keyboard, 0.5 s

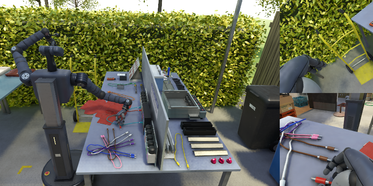R -138 1039 1406, 18 79 -59, -96 1 -28, 10, tips 15 29 124, 15 65 125, 6 43 74, -10 40 66, -21 39 59. L -886 492 1928, 0 100 0, 6 0 -100, 96, tips 15 12 123, 21 -106 124, 4 -106 125, -13 -107 122, -28 -104 102. Base. Camera 1081, 2 45 89, 100 -4 0

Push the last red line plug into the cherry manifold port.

R> a6 f28 s5 q3 l1
